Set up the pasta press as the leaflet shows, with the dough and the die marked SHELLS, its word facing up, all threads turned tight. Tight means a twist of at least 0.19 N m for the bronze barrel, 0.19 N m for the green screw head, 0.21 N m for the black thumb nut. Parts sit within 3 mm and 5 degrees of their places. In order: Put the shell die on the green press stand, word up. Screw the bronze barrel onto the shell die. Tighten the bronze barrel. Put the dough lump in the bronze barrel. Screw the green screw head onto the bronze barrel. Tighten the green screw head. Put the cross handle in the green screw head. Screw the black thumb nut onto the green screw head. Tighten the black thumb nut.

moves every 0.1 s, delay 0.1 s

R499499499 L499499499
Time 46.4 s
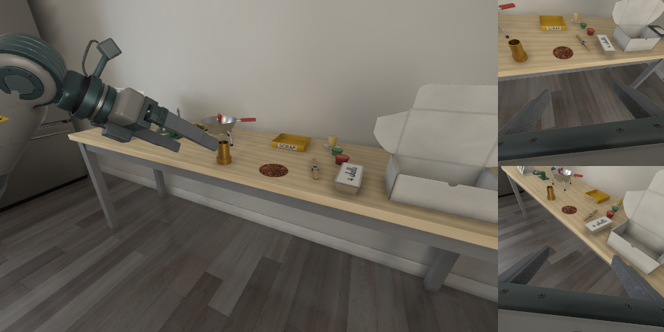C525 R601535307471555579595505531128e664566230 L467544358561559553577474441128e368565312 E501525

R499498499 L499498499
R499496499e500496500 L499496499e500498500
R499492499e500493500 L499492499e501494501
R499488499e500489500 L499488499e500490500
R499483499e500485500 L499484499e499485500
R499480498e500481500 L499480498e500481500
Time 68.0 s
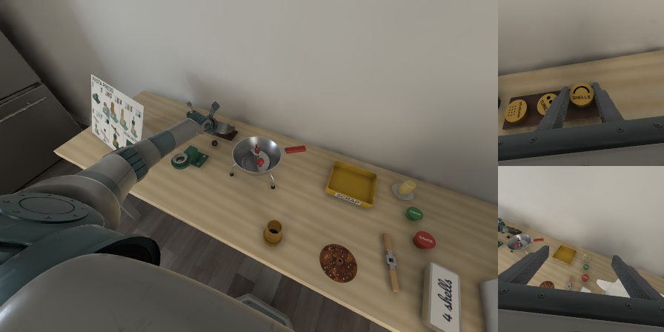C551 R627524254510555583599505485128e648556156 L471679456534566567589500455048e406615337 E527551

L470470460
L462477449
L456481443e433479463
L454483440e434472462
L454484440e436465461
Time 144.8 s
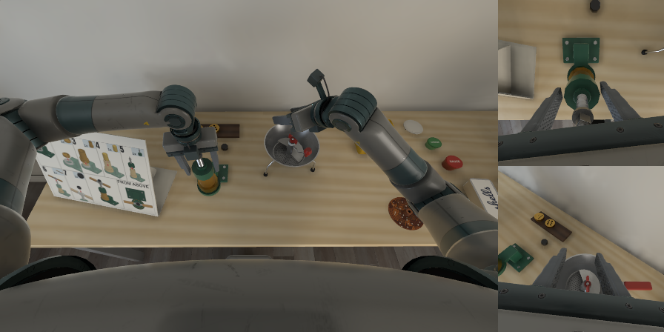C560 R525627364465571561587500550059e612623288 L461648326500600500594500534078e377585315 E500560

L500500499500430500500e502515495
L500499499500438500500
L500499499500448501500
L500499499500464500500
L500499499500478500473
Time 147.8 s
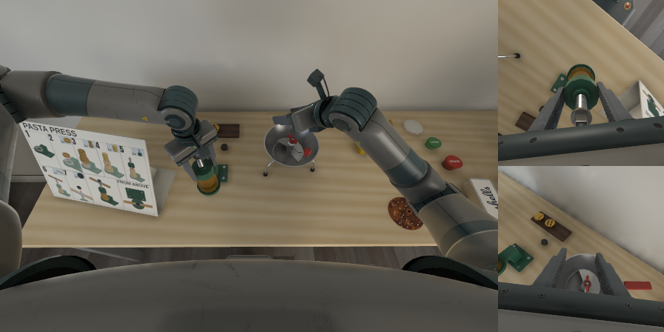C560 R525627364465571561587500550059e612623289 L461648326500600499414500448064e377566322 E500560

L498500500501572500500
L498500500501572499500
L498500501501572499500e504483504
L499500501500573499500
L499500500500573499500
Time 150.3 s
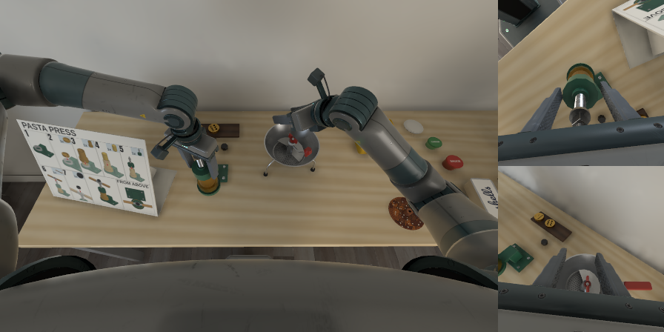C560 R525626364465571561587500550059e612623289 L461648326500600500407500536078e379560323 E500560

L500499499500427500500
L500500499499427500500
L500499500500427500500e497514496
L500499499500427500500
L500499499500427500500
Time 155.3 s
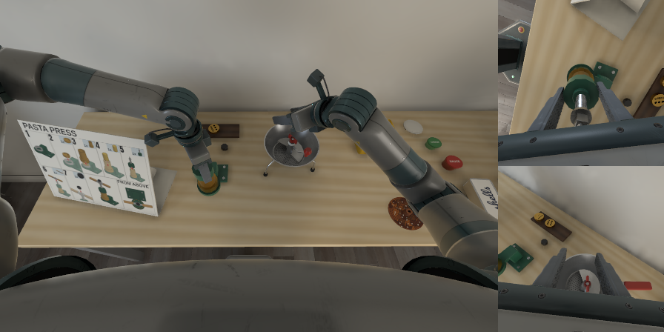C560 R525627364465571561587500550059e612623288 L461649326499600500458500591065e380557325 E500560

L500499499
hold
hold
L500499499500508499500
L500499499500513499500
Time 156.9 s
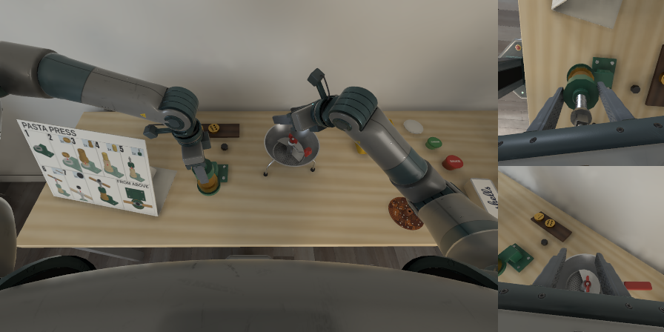C560 R525626364465571561587500550059e612623289 L461649326500600500478500598082e381554325 E500560

hold
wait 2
R508499500 L500494499
R519499502500501500500 L500486499
R538498504500502500500 L500473499
R554498505500502500500 L500461499
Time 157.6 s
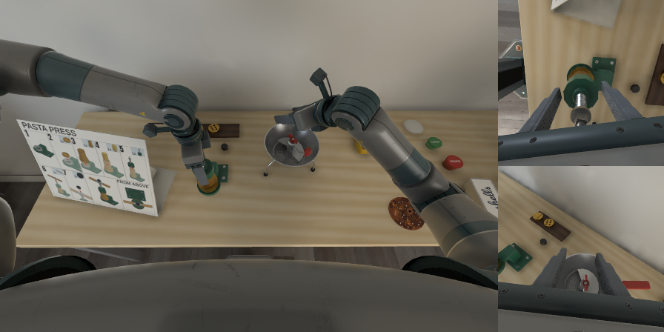C560 R529626364465571561587500549059e617622286 L461646326500600500478500598082e380552325 E500560

R568498504500503500500 L500452498
R575498502500503500500 L501447498
R578499500500504500500 L500445499500498500500
R579500498500504500500 L500446500501493500500e497464494
R579501495500504499500 L498451504503477501500e499465495
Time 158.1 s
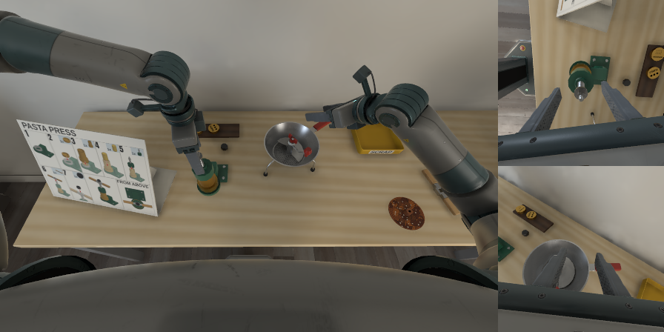C560 R558626366468571563589500545059e639609268 L461626327500600501477499597082e378538323 E500560

R578501492500504499500 L497456509506460501500e503468496
R577502490500504499500 L496464516509448500500e502473496
R576503488500505500500 L495470520510444499500e503478497
R571503486500505500500 L493477523510445497500e500483496
R565503485500504500500e527435462 L492482523510449496500e499488496
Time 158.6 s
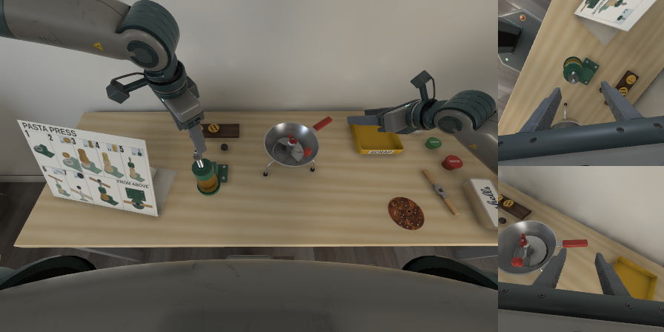C560 R591628363472571564592501540059e656588246 L460609332497599510425491565082e378527321 E500560

R554503486500503499500e521437472 L491487522510453495500e498492496
R542502489 L490490521509456495500e497495497
R532502490500502499500e509459488 L490492521509457494500e498496498
R528502491e504482486 L490493519509460494500
R527503490500502500500e499508481 L491494517509464494500
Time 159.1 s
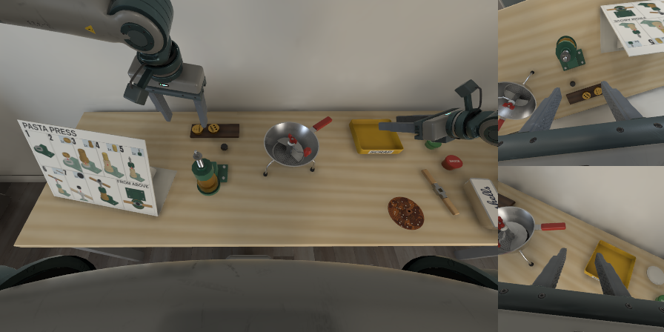C560 R611629358474571565593500536059e663566237 L456605342494598520400493502082e377524319 E500560

R529503488500502500500 L491495515508467493500
R532503486500502500500 L491496515509467493500
R545505481500503500500 L488496518510460490500
R557509475500504499500 L484497522512453488500
R566513469500504499500 L481497525514447485500e492508496
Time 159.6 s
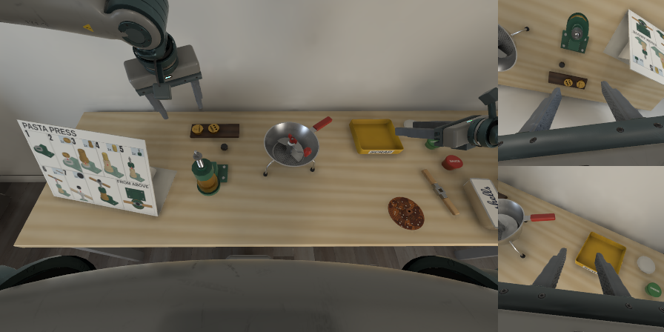C560 R626632353476571566594501534059e660578223 L452603350491595529413507450082e375526318 E500560

R568516466500504499500 L480498525515446483500e490510495
R567518464500504500500 L478498524516446481500e488511493
R565521463500504500500 L476500523517446480500
R562525461 L474500523517447478500
R560530460500503499500 L473501522517447477500
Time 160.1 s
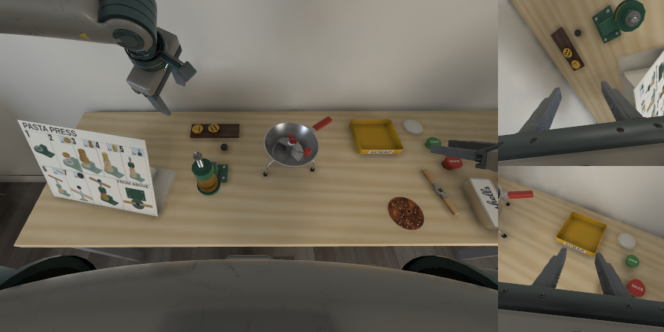C560 R655639339479571567596501529059e653589208 L444602361487590541478538410082e369531315 E500560

R556536460501503499500 L471502520517448475500
R550543462501504499500 L469503518518449474500e481524486
R541551468 L466503516519450473500e478522482
R532555477500503500500 L464504514519451472500
R520554488 L461505512519452470500
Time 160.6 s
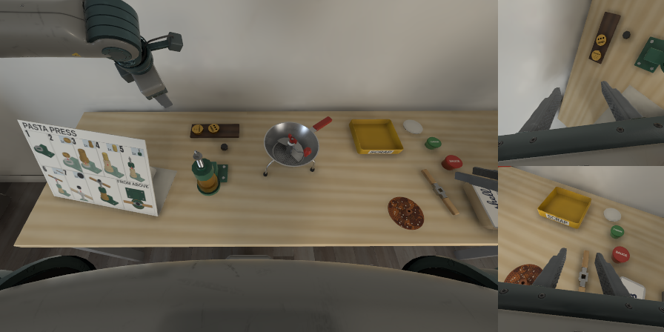C560 R677657324482570569597500525059e647599204 L431604369484583553558551437082e360541309 E500560

R510547497 L458505510519453469500
R503534503 L454506506520455469500
R500522503499501499500 L453506502519458469500
R500511502 L456505498517464472500e473518461
L462504496514471476500
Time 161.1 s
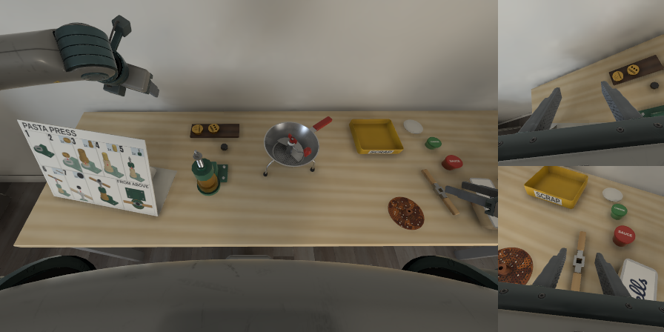C560 R681674323483571569597501523059e645606208 L414606373481575563597523502082e348552294 E500560

L472502495511479483500
L482502496507486489500
hold
L496500499
L498499499501499499500
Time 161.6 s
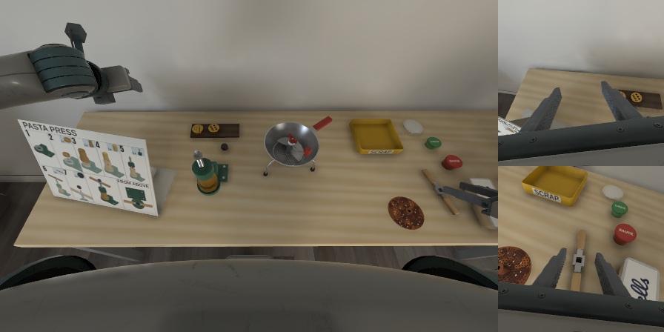C560 R681674323484571568597500523059e645606209 L405607372480571567596501528082e343555287 E500560

hold
L499499498
hold
hold
hold
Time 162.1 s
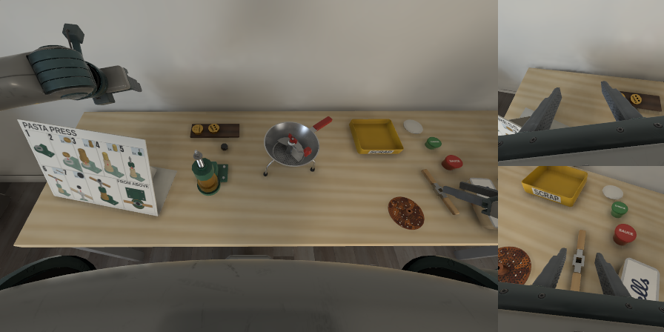C560 R681674323484571568597500523059e645606209 L404607372480571568596500529082e343555286 E500560

L499500499
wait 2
R499499499
R498503500
R497509501
R497517504
R496523506501501500500
R497523507
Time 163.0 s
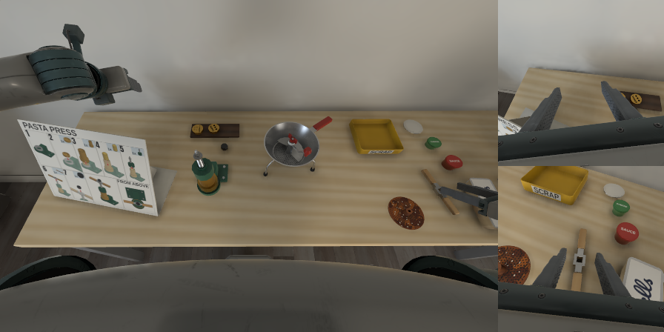C560 R680678324484571568597500523059e644609211 L404608372480571568596500529082e343555286 E500560

R497521507
R498515505
R498510503
hold
R499501500499500500460
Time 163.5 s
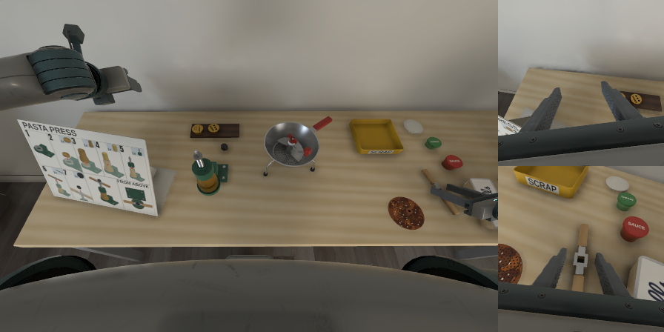C560 R679686327484570569598500522059e642613215 L404608372480571568596500529082e343555286 E500560

R499499499500500500460
R500498499500500500460
R500499499500500500486
hold
hold
R499493499
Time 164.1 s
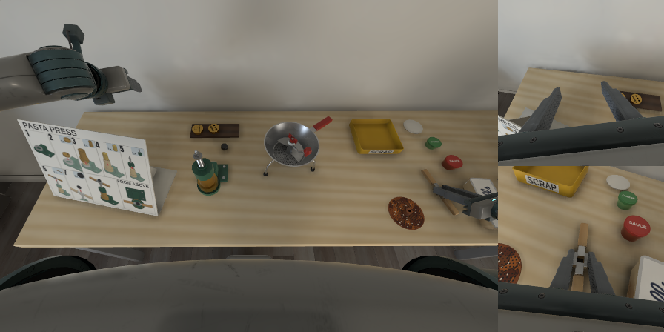C560 R680686327484571569597500522027e642613215 L404607372480571568596500529082e343555286 E500560

R499485499
R497475500500499500500
R493468501500498500500
R476463505501494500500
R457461508501490500500
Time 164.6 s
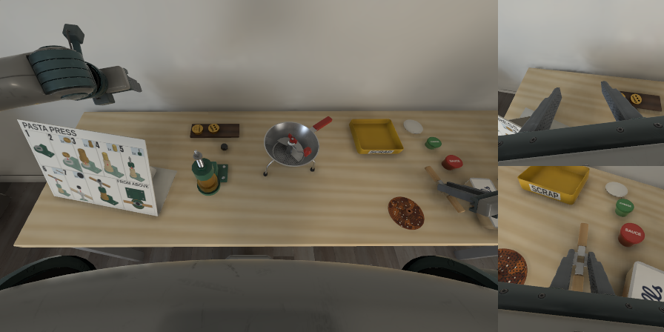C560 R678679327483571568597500523027e644609213 L404607372480571568596500529082e343555286 E500560

R440461511500486500500
R430463512500484500500
R425464512500483500500
R422466511500482501500
R422466511501481501500e508490511
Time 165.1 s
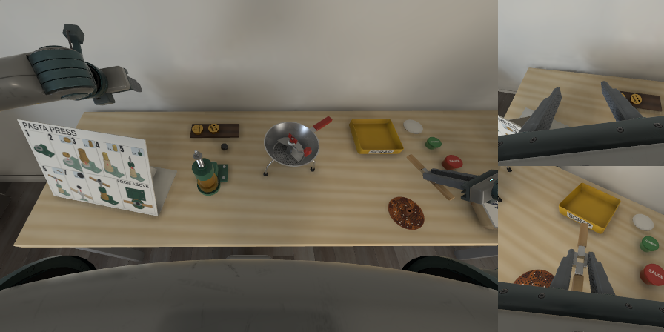C560 R649662333469571563589500545027e649599209 L404608372480571568596500529082e343555286 E500560

R421467510501481501500e508491516
R421468509501481501500
R421468508500481501500
R421468506500481501500
R422468505500482500500
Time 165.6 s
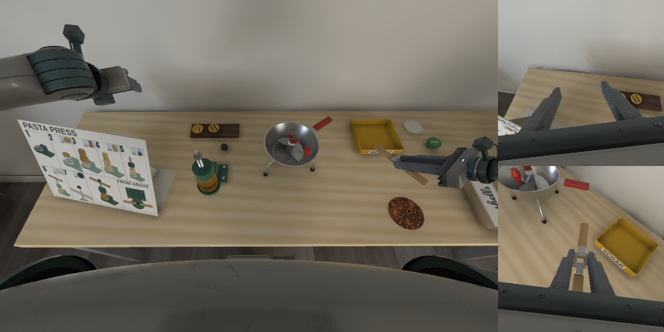C560 R616649337453571552574500567027e653594217 L404608372480571568596500529082e343555286 E500560

R422469504501482500500
R422469504501483501500
R423469503500484501500
R425469502500485501500e494514547
R425469502500486500500e486528549
